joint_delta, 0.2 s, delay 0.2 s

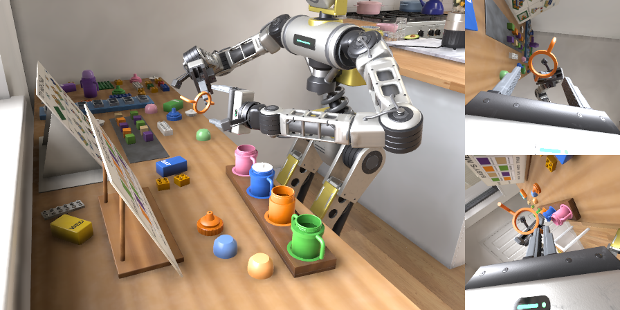R joints 44 47 -47 116 100 -49 72, 416 -32 189, 14 90 -40, -37 -33 -87, 6. L joints 45 61 -65 119 160 -17 -15, 425 60 198, 34 -94 -4, -12 -9 99, 84. Torso joints 387. Base. Camera 821 1077 543, -37 -83 -42, -92 40 1

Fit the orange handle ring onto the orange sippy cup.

R427570538557544572577494 L463458539478465476495500 T502 B500500500
